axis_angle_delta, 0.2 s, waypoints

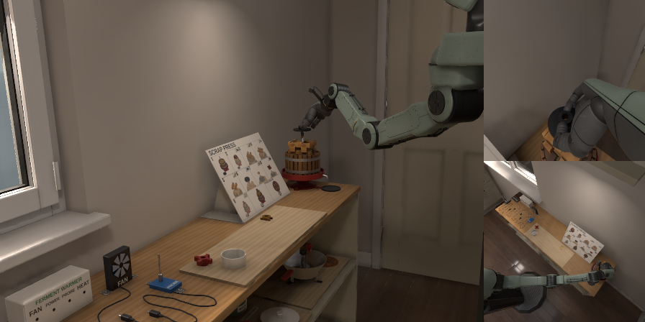R 909 -283 1068, 46 42 -79, 66 -75 -1, 13, tips 23 33 129, 24 77 131, 8 54 76, -13 51 68. Camera -533 1279 1408, 75 -63 -22, -65 -76 -4

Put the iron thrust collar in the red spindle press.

position: 0.0 0.0 -0.6; gripper: 0.0; thumb: 0.1 1.0 -0.4; index: 0.2 -1.1 -0.5; middle: 0.0 0.0 0.0; ring: 0.0 0.0 0.0
